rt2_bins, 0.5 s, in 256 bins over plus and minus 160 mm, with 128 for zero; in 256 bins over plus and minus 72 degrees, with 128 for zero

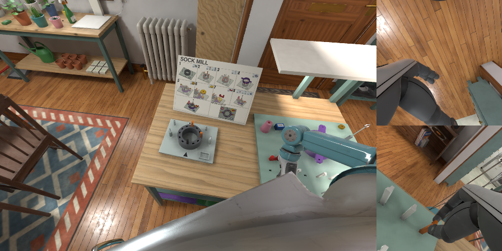R 147 -430 849, 0 0 -100, -85 53 -1, 0, tips 15 35 124, 16 57 125, 7 44 70. L -258 381 718, -95 20 -25, -27 -9 96, 96, tips 15 12 123, 21 -106 124, 4 -106 125. Base. Head -21 54. Camera 96 -26 1505, 55 -21 -81, -36 -93 0

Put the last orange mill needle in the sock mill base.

0 129 129 146 128 128 128 255 128 128 128 128 128 128 128 128 126 128 128 128 128 128 128 0 128 128 128 128 128 128 128 128 128 128 128 128 128 128
